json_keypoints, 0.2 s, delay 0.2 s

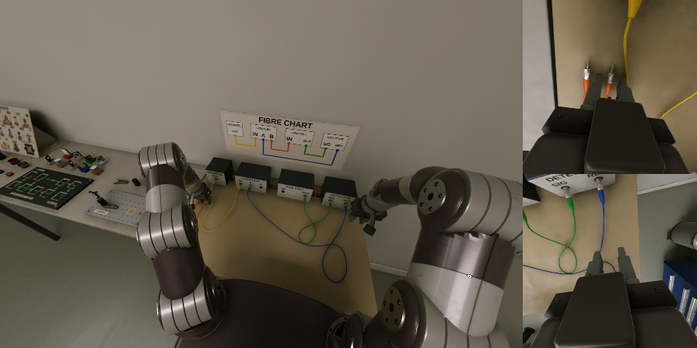R 452 -253 1011, 21 0 -98, -1 -100 0, 30. L 463 416 895, 22 0 -98, 0 -100 0, 30. Base. Camera 21 20 1611, 69 17 -71, 24 -97 0
{"right": {"points": [427.3, -253.4, 1128.5, 452.4, -228.4, 1011.2, 451.9, -278.2, 1011.0]}, "left": {"points": [436.9, 415.4, 1011.9, 463.1, 391.0, 894.7, 463.0, 440.8, 894.9]}, "base": [0.0, 0.0, 0.000]}

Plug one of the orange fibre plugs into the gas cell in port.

{"right": {"points": [427.4, -253.4, 1128.4, 452.6, -228.3, 1011.0, 452.0, -278.1, 1010.9]}, "left": {"points": [436.9, 415.5, 1011.9, 463.0, 406.0, 894.7, 463.0, 426.0, 894.8]}, "base": [-0.2, 0.0, 0.000]}
